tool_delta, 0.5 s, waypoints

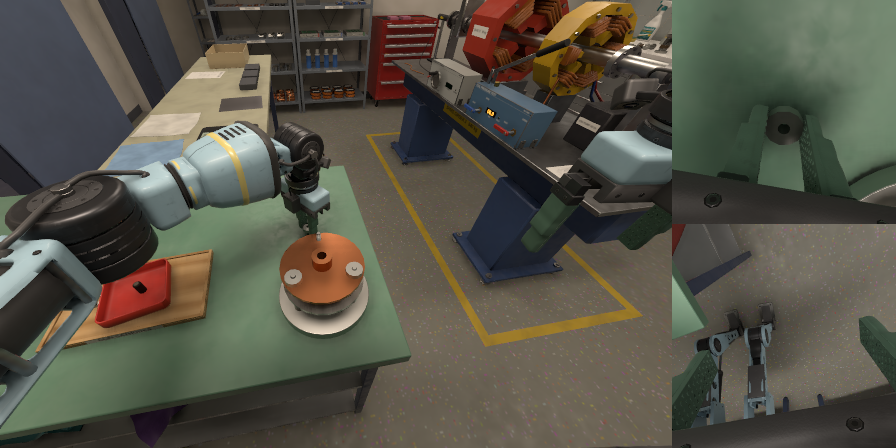R 292 219 197, 0 100 -1, 100 0 3, 110. L -68 431 428, 0 100 0, 73 0 -69, 26. Base. Camera 451, 0 70 71, 100 0 0

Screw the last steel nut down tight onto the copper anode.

R500500500500501500500 L499502406500500399474 B500500500
